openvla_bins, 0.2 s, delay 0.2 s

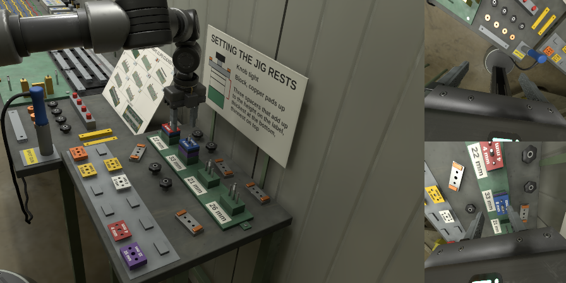R -84 -49 1087, -9 84 54, 84 -22 49, 50. L -660 -358 1068, -10 84 53, 79 39 -48, 110. Base. Camera 683, 10 -84 -53

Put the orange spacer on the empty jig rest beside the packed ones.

93 135 129 128 128 128 117 128 128 128 128 128 128 255 128 128 128
